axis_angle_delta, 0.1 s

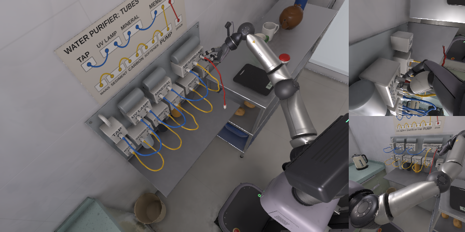R 638 -291 1140, 68 74 1, -8 9 -99, 3, tips 12 29 104, 13 50 105, 6 38 53, -9 35 47. Base. Camera 211 270 1786, 43 -31 -85, -75 -65 -15

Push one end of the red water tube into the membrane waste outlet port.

position: 0.1 0.0 0.0; rotation: 0.58 -0.21 -0.78 0.1; gripper: 0.0; thumb: 0.2 1.4 -0.5; index: 0.3 -1.4 -0.5; middle: 0.0 -0.1 0.1; ring: 0.0 0.0 0.0
base: 0.0 0.0 0.0
